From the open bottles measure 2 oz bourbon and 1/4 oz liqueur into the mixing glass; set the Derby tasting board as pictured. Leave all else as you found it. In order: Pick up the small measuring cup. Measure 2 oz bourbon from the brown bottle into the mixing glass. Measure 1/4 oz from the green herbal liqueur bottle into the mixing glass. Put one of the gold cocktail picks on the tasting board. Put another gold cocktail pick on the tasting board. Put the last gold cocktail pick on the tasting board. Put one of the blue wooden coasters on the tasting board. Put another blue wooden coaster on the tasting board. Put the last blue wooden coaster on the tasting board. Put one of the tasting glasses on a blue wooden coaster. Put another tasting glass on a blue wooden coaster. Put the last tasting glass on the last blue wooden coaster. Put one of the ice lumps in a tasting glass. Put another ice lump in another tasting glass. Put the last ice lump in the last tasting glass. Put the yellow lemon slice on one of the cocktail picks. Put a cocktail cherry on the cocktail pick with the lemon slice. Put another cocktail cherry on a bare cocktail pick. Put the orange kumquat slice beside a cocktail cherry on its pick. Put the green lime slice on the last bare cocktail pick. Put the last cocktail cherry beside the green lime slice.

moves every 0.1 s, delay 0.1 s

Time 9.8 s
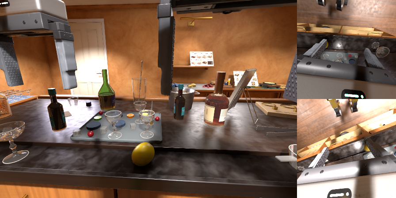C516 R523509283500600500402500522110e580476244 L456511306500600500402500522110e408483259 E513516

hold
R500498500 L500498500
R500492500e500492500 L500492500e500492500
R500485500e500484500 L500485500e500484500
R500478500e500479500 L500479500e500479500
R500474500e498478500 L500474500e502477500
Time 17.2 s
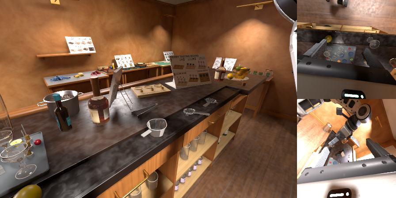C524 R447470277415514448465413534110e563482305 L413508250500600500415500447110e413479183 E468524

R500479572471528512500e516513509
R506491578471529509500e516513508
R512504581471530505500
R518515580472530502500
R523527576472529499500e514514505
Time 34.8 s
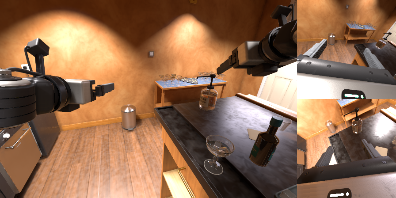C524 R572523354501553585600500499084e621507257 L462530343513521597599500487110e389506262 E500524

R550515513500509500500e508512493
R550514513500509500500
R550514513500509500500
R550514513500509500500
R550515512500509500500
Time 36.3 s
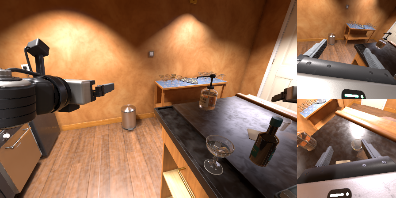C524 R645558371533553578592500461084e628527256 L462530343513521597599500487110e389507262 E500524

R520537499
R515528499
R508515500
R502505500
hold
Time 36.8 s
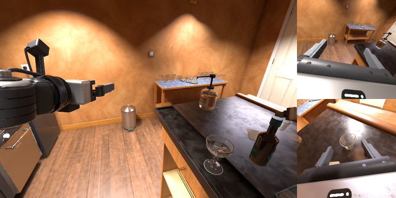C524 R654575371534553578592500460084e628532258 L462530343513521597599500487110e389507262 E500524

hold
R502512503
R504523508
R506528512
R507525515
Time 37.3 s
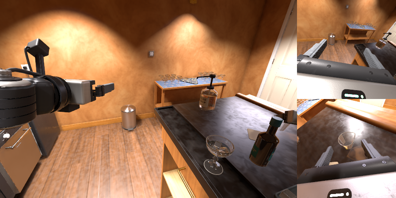C524 R655580372534553578592500460084e627533260 L462530343513521597599500487110e389507262 E500524

R508520516
R508515518500500499500e486512524
R508512518e485517524
R507511516e485518521
R504506510
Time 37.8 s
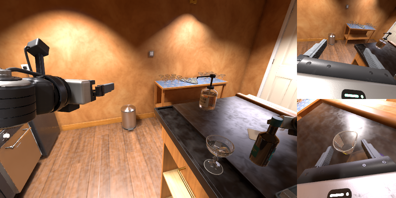C524 R659590381534553578592500460084e620539273 L462530343513521597599500487110e389506262 E500524

hold
R501499500501500500500
R501500500
hold
R499500500500500500494
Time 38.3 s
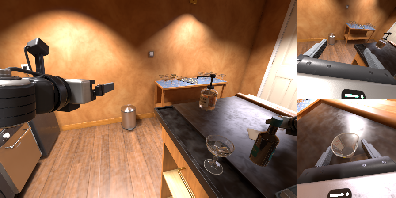C524 R660592384534552578592500460084e617542276 L462530343513521597599500487110e389506262 E500524

hold
R500500500500500500494
hold
R500500500500500500494
hold
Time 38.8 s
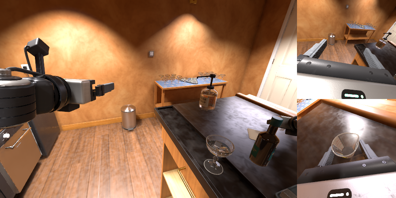C524 R660592384534553578592500460072e617542276 L462530343513521597599500487110e389506262 E500524

R500500500500500500494
R500500500
R500500500500500500494
hold
R500500500500500500494
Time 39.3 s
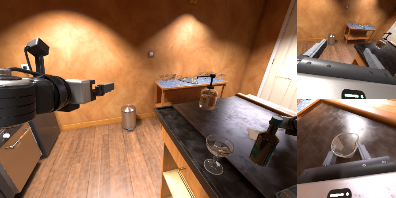C524 R660592384534553578592500460054e617542276 L462530343513521597599500487110e389506262 E500524

hold
R500500500500500500494
hold
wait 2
R500489500 L487498500500497500500
R500476500 L471495500500494500500
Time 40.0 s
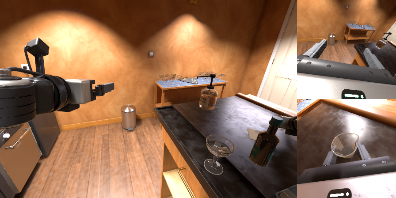C524 R660592384534553578592500460053e617542276 L461530343513521597599500487110e389506262 E500524

R500464500 L457493500500492500500
R499457500499500500500 L450491500500490500500e479523475
R500451500 L446491500500489500500e480527474
R498448500 L445491500500489500500
R490450499500498500500 L444491500500489500500
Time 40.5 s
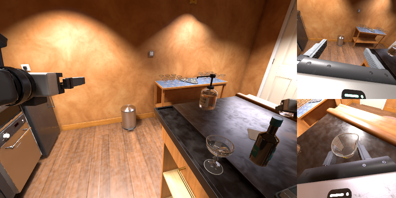C524 R660570384534553578592500460053e620534273 L437526343496521598600500504110e380516250 E500524

R479454499501496500500 L445491500500488500500
R464468498500493500500e506484485 L446491500500488500500
R452482497500491500500 L447491500500489500500
R447493496500490500500 L454492500500491500500
R445498496500489500500 L466494499500493500500
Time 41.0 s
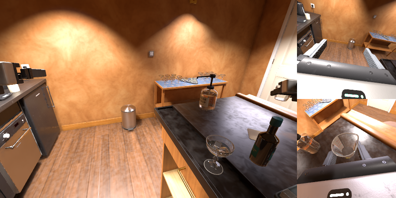C524 R643553382525553581595500470053e623526267 L408521343477521595597500524110e375528239 E500524

R444500496500489500500 L482496499
R444501496500489501500e502497495 L493499500500498500500
R444500495500489501500e500495499
R444501494499489500500
R444501492499489500500 L501500500
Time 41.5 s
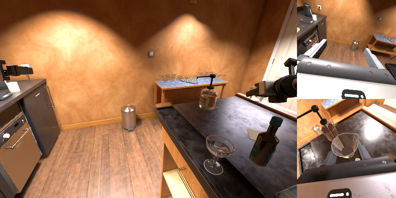C524 R613553379509553585599500490053e625525263 L401520343472521594596500529110e375531237 E500524

R444500491500489500500
R446500489500490500500
R446500487500490500500
R446501485500490500500e497494503
R447501484500490500500
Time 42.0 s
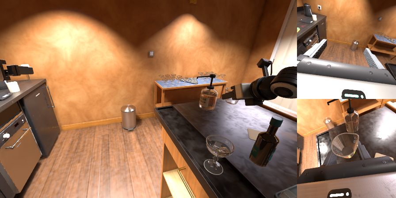C524 R584553373493553585600499509053e624524264 L401520343472521594596500529110e375531237 E500524

R447500482499491500500
R448500480499491501500
R449500479500491501500
R449500479500491500500
R449500478500491500500
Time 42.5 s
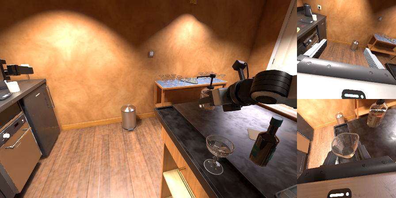C524 R556553363479553582597500525053e621522268 L401520343472521594596500529110e375531237 E500524

R449500478500491500500e487490514
R449500478500491500500
R449500478500491500500
R449500478500492500500
R450501478500492500500
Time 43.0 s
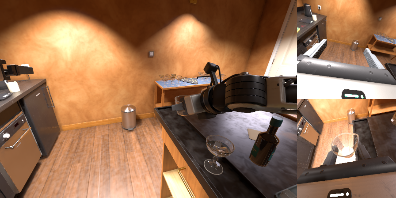C524 R529553351466553578592499540053e613517276 L401520343472521594596500529110e375531237 E500524

R452506478500492500500
R458514481499492500500
R474522489
R491526496500498500500
R499518499
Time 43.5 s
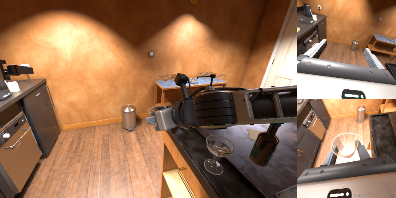C524 R509560342458554573586499550053e602517287 L401520343472521594596500529110e375531237 E500524

hold
hold
hold
hold
B497500496
B493500490
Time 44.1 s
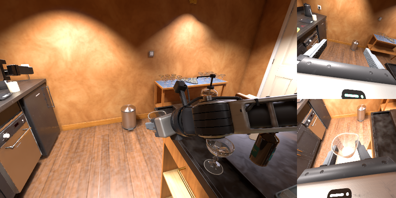C524 R509563342458554573586499551053e602520288 L401520343472521594596500529110e375531237 E500524

B487500482
B482500475
R501500499 L501499500 B476501467
B471501460
R501500499 B467502454
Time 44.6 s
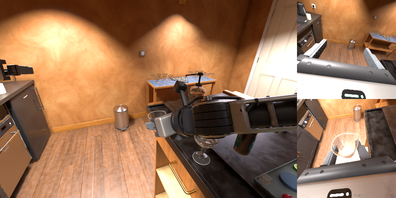C524 R509563342458554573586499551053e602520287 L401520343472521594596500529110e375530237 E500524

L501500499 B463502448
B459502442
B455502436
R501499499 B451503432
B448504427
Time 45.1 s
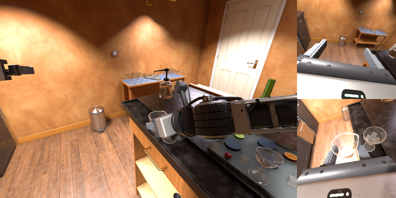C524 R509563342458554573586499551053e602520287 L402520343472521594596500529110e375530237 E500524

B445504424
L500500500 B443504421
R500500500 B442504418
R500500500500501500500 B441505416
B440505415
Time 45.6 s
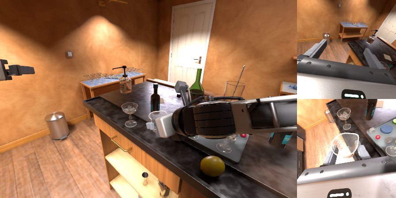C524 R510562342457553573586499551053e602520287 L402520343472521594596500529110e375530238 E500524

B439505415
B439505415
B440505415
B441504417
B443504419
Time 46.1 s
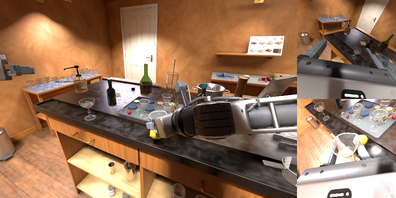C524 R510563342458553573587500550053e602520288 L402520343472521594596500529110e374530238 E500524

B445504422
B447504426
B450503430
B453503434
B457502439
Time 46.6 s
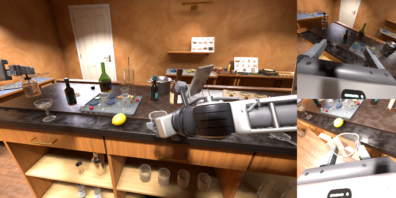C524 R510563342458553573587500550053e602520288 L402520343472521594596500529110e375530238 E500524

L499500500 B461502445
B465501451
R499500501 L499500500 B470501458
B475501465
R499500501 B480501472
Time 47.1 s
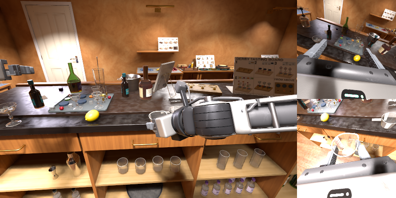C524 R510562342458553573587500550053e602520288 L402520343472521594596500529110e375530238 E500524

R499501501500499500500 L499501500 B485500478
R499501500 L499501500 B490500486
L499500500 B495500493
R499500501
hold
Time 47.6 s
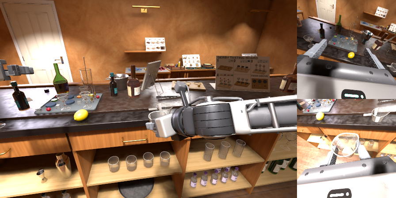C524 R509563342457553573586500551053e602520288 L401520343472521594596500529110e374531237 E500524

hold
hold
hold
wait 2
B502500498
B506500493
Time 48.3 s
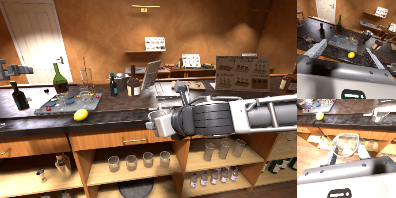C524 R509563342457553573586500551053e602520288 L401520343472521594596500529110e375531237 E500524

B511500486
B516500479
B522499473
L501500501 B527499467
R501501501 B531499461
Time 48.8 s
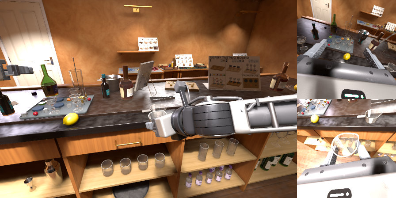C524 R509562342457553573586499551053e602520288 L401520343472521594596500529110e375531237 E500524

B535499455
R501500500 L500500501 B540498449
B544498444
B547497440
B551497436
